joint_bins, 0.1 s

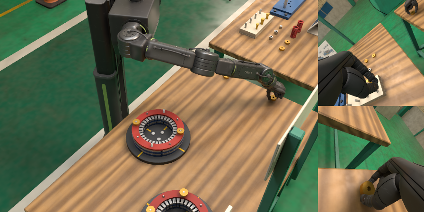R joints 90 15 -123 52 97 -29 23, 704 -96 15, 0 0 -100, 94 35 0, 13, tips 12 21 104, 12 56 105, 5 37 59, -8 33 53, -18 33 48. L joints 142 88 -125 118 91 -68 14, 453 359 238, 0 0 -100, -95 30 0, 0, tips 12 -33 103, 16 -42 105, 5 -37 57, -8 -34 51, -18 -34 46. Torso joints 713. Base. Camera 404 -1327 1172, -13 68 -72, 98 18 -1

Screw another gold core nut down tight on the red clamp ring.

131 129 128 131 128 126 129 0 128 128 128 128 128 128 128 128 128 128 128 128 128 128 128 128 128 128 128 128 128 128 0 128 128 128 128 128 128 128 128 128 128 128 128 128 128 128 128 128 128 128
